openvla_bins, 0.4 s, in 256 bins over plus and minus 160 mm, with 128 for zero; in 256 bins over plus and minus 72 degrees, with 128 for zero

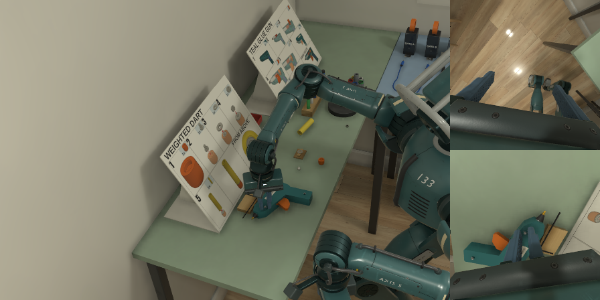R 120 162 1639, 11 75 65, -99 12 3, 13. L 219 341 1142, 10 75 65, -13 -64 76, 110. Base. Camera 2068, -10 -75 -65

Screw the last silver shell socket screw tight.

128 128 128 119 66 74 29 128 128 128 128 128 128 255 128 128 128
